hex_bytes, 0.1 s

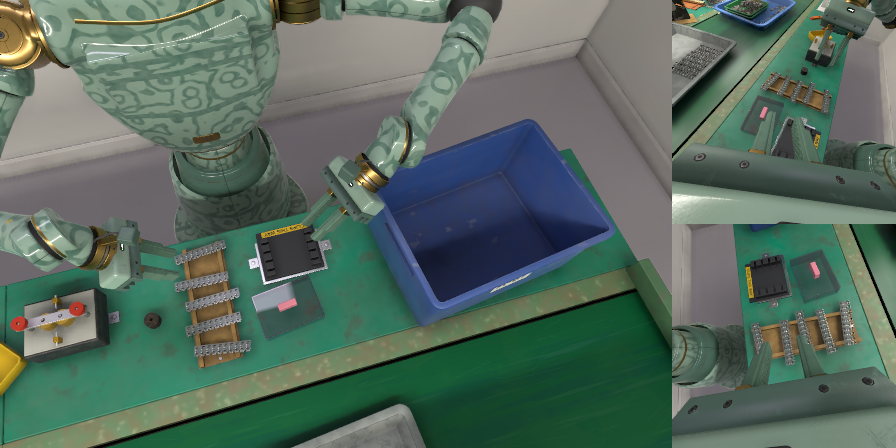R -289 796 298, 59 80 12, 28 -6 -96, 35. L -27 738 346, -68 58 -46, -52 7 85, 24. Base. Camera 930, 1 90 43, 100 -2 0

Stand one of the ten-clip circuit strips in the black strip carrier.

7E680281F8257BC826AD87D084688977275081BC80800800800
